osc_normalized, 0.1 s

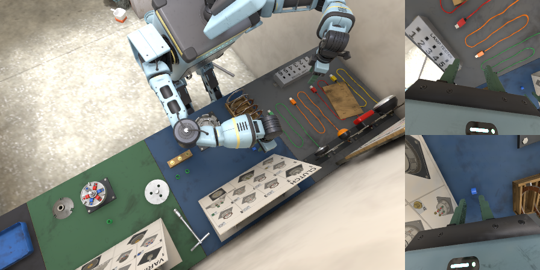R 548 -45 71, 0 -1 -100, -99 16 0, 30. L 448 325 182, 1 1 -100, 64 -77 0, 58. Base. Camera 686 -441 1053, -31 21 -93, 58 82 -1

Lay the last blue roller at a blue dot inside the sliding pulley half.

[-0.006, -0.002, -0.026, 0.000, 0.000, 0.000, 0.46, 0.000, 0.000, 0.000, 0.000, 0.000, 0.000, -0.06, 0.000, 0.000, 0.000]
